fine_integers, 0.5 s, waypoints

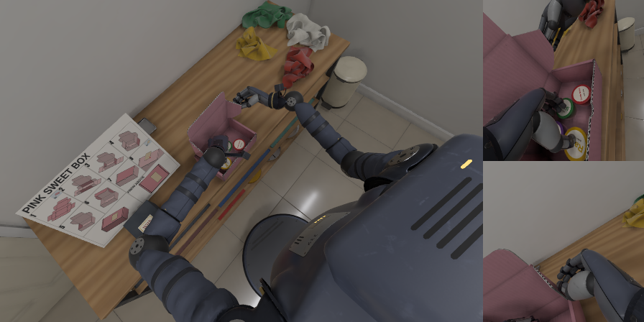R 618 -167 1005, 27 90 -34, 96 -29 0, 1, tips 14 40 124, 21 56 125, 4 56 125, -12 57 122, -28 59 110. L 527 -30 905, 0 0 -100, -79 61 0, 54, tips 14 -12 124, 21 -81 125, 4 -80 125, -12 -81 122, -28 -83 109. Base. Camera 182 123 1749, 30 -20 -93, -63 -77 -4
61773,-16722,100477,-17073,-12758,-11992,79,1426,4031,12357,2082,5582,12494,399,5640,12499,-1238,5691,12177,-2757,5921,10960,52724,-2959,90512,-13780,28202,-44,5366,1401,-1198,12428,2075,-8139,12531,430,-7990,12510,-1215,-8082,12152,-2758,-8286,10888,0,0,0

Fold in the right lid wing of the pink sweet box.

60591,-9375,101135,-17720,-12176,-12447,740,1548,3436,12478,2130,5613,12520,399,5639,12485,-1240,5711,12178,-2763,5914,10962,52560,-2815,89227,-13838,28191,36,3870,1900,-1796,12430,2074,-7937,12531,419,-8184,12609,-1218,-8066,12150,-2770,-8294,10923,-1,0,-1
